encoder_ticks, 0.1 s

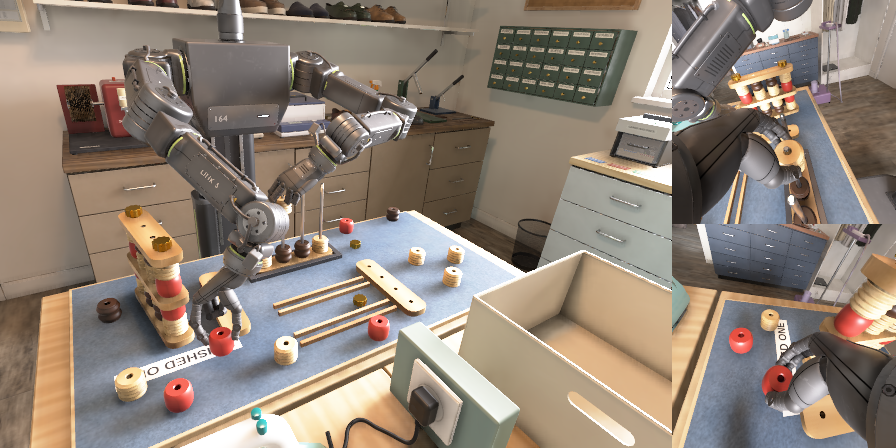R joints 85 11 -125 44 84 -80 167, 653 -239 65, 39 -4 -92, -49 -86 -17, 32, tips 13 15 104, 20 58 105, 5 60 105, -8 34 53, -18 33 48. L joints 71 31 -78 97 106 -62 -9, 430 -24 181, -45 -12 -89, -27 96 0, 31, tips 13 -17 104, 20 -60 105, 5 -61 105, -9 -35 47, -18 -35 43. Torso joints 828. Base. Camera 1161 -347 526, -75 48 -45, 51 86 5
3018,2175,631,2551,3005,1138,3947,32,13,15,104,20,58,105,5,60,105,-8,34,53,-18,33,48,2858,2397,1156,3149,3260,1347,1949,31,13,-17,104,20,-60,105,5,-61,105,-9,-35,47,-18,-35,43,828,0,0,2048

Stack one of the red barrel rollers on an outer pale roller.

3099,2192,586,2625,3062,1121,3958,17,15,35,99,18,48,102,5,49,101,-8,34,51,-17,33,46,2796,2384,1125,3102,3233,1391,1882,16,15,-47,93,19,-46,101,5,-46,99,-9,-36,47,-18,-35,43,828,0,0,2048
